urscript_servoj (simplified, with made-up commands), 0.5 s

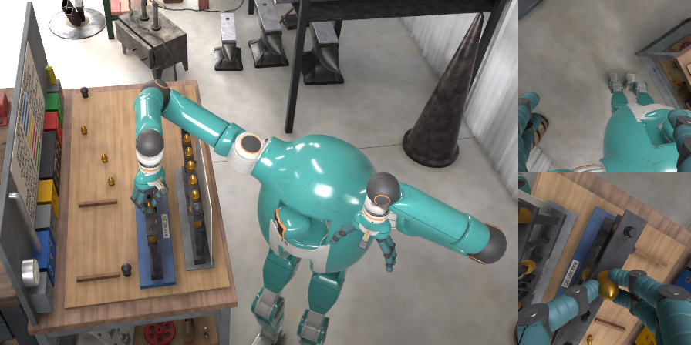R joints 95 112 -58 121 -65 100 -121, 323 -396 1143, 9 -3 -100, 92 -38 9, 8, tips 0 -12 143, 12 12 145, -12 13 145. L joints 132 80 -65 112 -42 113 -15, 276 208 1276, 0 0 -100, 0 -100 0, 126, tips 0 75 145, 12 -74 147, -12 -74 147. Torso joints 473. Base. Camera 1161 296 2446, -62 -27 -73, -45 89 6
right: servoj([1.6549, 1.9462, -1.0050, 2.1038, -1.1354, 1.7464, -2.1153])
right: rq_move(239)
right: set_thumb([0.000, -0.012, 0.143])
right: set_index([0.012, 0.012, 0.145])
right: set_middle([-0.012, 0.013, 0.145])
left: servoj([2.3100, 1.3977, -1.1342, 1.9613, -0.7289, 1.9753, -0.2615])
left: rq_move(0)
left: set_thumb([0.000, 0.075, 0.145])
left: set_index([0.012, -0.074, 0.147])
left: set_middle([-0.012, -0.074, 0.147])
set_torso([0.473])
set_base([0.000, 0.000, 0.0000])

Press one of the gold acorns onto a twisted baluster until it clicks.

right: servoj([1.6269, 1.9611, -1.0234, 2.1311, -1.1514, 1.6985, -2.1197])
right: rq_move(255)
right: set_thumb([0.000, 0.023, 0.119])
right: set_index([0.012, -0.020, 0.126])
right: set_middle([-0.012, -0.022, 0.123])
left: servoj([2.3105, 1.3950, -1.1346, 1.9597, -0.7295, 1.9755, -0.2606])
